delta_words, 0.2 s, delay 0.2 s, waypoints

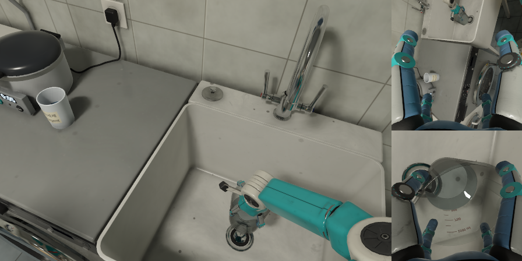R 185 775 370, 9 96 27, 92 -18 34, 112, tips 0 -58 125, 72 0 122, 0 68 123, -56 0 123. L -366 244 57, 61 67 44, 48 13 -87, 126, tips 0 73 123, 73 0 123, 0 -73 123, -73 0 123. Camera 899, 2 76 65, 100 -3 0

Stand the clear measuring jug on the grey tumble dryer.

R left 1 up 15 near 3 tipaway 0 close 15t500533497i443497501m500450501r553498484 L right 0
